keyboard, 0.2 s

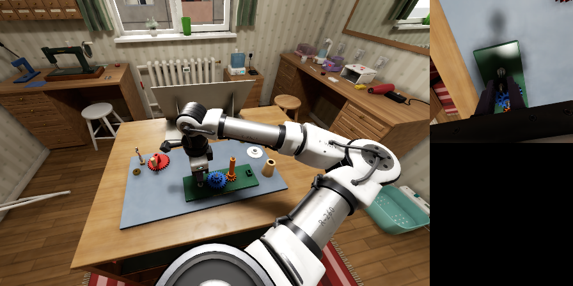R -52 452 316, 1 100 0, -24 0 97, 21. Base. Head 0 44. Camera 543, 0 70 72, 100 0 0

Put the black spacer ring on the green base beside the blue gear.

> f30 x21
